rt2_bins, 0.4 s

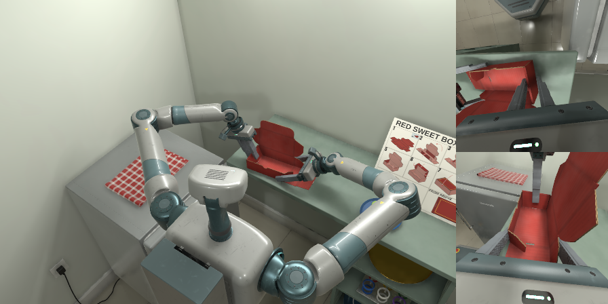R 616 114 17, -7 84 -54, 100 8 0, 106. L 603 271 32, 13 -31 -94, -3 95 -31, 26. Base. Camera -424 -481 1316, 54 47 -70, 58 -81 -9

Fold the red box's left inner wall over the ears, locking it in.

0 128 128 128 128 128 128 44 127 128 128 172 131 133 210 128 128 128
